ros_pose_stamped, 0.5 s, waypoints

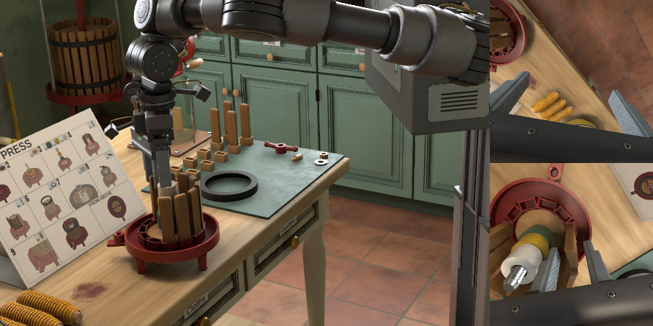R 624 -169 170, 0 -1 -100, 40 -91 1, 34. L 594 152 331, 0 0 -100, 0 100 0, 110. Base. Camera 573 1552 916, -8 -92 -39, -99 12 -6
right_pose: {position: {x: 0.6242, y: -0.1687, z: 0.1703}, orientation: {x: 0.978, y: 0.207, z: -0.001, w: 0.003}}
right_gripper: {position: 0.0339}
left_pose: {position: {x: 0.5943, y: 0.1517, z: 0.3308}, orientation: {x: 0.000, y: -1.000, z: 0.000, w: 0.000}}
left_gripper: {position: 0.1100}
base: {forward: 0.0000, left: 0.0000, turn_left: 0.000}

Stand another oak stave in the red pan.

right_pose: {position: {x: 0.6142, y: -0.1910, z: 0.2312}, orientation: {x: 0.983, y: 0.185, z: 0.000, w: 0.003}}
